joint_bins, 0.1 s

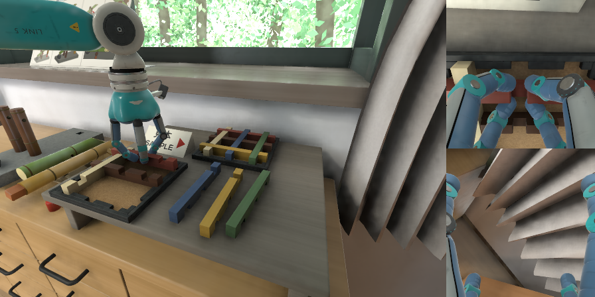R joints 8 -3 4 138 10 -88 81, 456 -246 180, 78 18 -59, 20 -98 -4, 126, tips 0 -73 123, 72 0 123, 0 72 123, -72 0 123. L joints 61 59 -58 100 -103 88 2, 480 285 122, 0 0 -100, 65 -76 0, 16, tips 0 14 122, 15 0 122, 0 -15 123, -16 0 122. Torso joints 316. Base. Camera 167 26 316, 86 26 -44, 29 -96 0

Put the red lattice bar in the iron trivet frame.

128 128 128 128 128 128 128 255 128 128 128 128 128 128 128 128 128 128 128 128 128 128 128 128 127 127 128 3 128 128 128 128 128 128 128 128 128 128 128 128 128 128 128 128
